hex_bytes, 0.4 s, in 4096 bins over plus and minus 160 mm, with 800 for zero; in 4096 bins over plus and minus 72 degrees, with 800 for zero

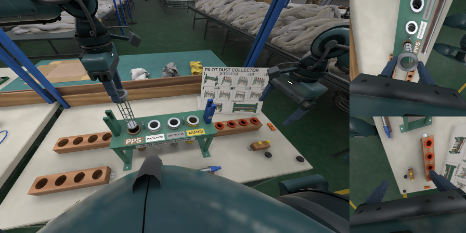R 351 289 294, 0 100 -1, -16 1 99, 110. L -176 218 296, 0 100 0, 16 0 -99, 54. Base. Head -10 48. Camera 618, 0 75 67, 100 0 0

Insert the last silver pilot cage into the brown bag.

8008008008008008000008067FE881800800800903800800800800800
